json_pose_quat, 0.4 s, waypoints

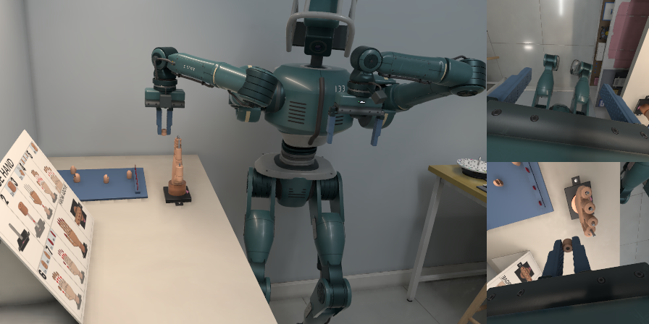R 183 -465 230, 1 -1 -100, -18 98 -1, 15. L 350 45 280, 0 0 -100, 0 -100 0, 110. Base. Camera 1390 -327 586, -94 8 -34, 6 100 7
{"right": {"position": [0.183, -0.465, 0.230], "rotation": [0.002, -0.090, 0.996, -0.005], "gripper": 0.015}, "left": {"position": [0.350, 0.045, 0.280], "rotation": [0.000, -1.000, 0.000, 0.000], "gripper": 0.110}, "base": [0.000, 0.000, 0.000]}

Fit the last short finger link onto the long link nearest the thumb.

{"right": {"position": [0.179, -0.420, 0.231], "rotation": [-0.001, -0.100, 0.995, 0.000], "gripper": 0.008}}
